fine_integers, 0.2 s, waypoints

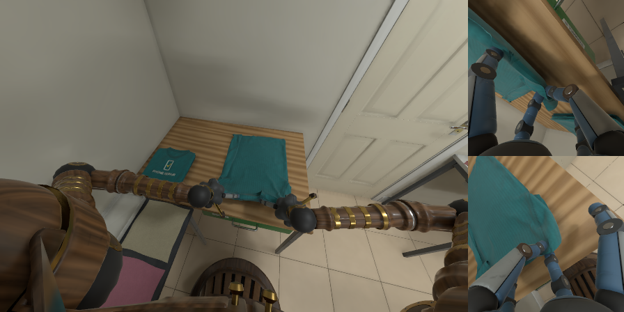R 475 -172 873, 53 -1 -85, -85 3 -53, 0, tips 0 -10 181, 115 0 177, 0 7 182, -116 0 177. L 488 181 873, 52 -1 -85, -85 4 -52, 0, tips 0 10 178, 116 0 177, 8 -8 180, -116 0 177. Base. Head 11 49. Camera 112 14 1626, 64 12 -76, 18 -98 0
47511,-17248,87257,-18697,19349,-5471,0,0,-1029,18149,11537,5,17666,-16,672,18215,-11550,3,17709,48800,18111,87280,-18726,19422,-5354,0,0,977,17819,11557,-12,17703,762,-788,17967,-11587,-6,17721,0,0,0,1845,8549

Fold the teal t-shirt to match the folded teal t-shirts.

45737,-17184,85692,-18806,19449,-5383,54,0,1469,16582,11509,5,17677,-8,-2757,15985,-11538,2,17705,47028,18175,85713,-18831,19511,-5281,0,0,-759,16668,11599,-11,17624,-33,2127,15911,-11610,-6,17721,8,-7,0,1844,8549
